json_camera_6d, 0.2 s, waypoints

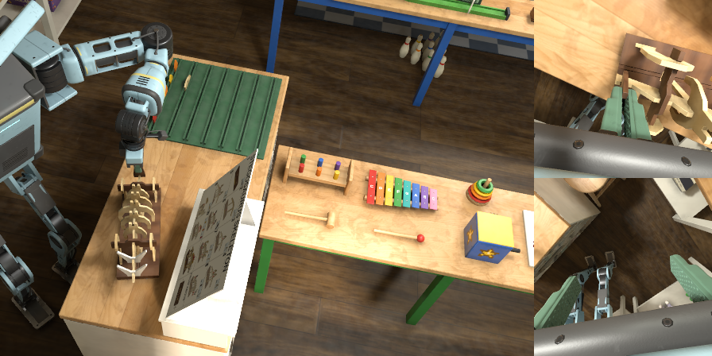R -723 270 1198, -9 58 81, -64 59 -50, 110. L -403 -33 1723, -10 57 81, 9 82 -57, 5. Base. Camera 1567, 9 -58 -81
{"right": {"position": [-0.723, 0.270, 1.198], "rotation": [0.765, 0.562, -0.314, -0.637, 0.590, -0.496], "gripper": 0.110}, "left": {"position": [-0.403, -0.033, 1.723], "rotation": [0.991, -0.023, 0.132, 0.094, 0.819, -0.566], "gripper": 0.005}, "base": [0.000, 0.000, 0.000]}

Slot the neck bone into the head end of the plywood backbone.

{"right": {"position": [-0.723, 0.270, 1.198], "rotation": [0.765, 0.562, -0.314, -0.637, 0.590, -0.496], "gripper": 0.110}, "left": {"position": [-0.403, -0.029, 1.730], "rotation": [0.991, -0.023, 0.132, 0.095, 0.818, -0.567], "gripper": 0.000}, "base": [0.000, 0.000, 0.000]}
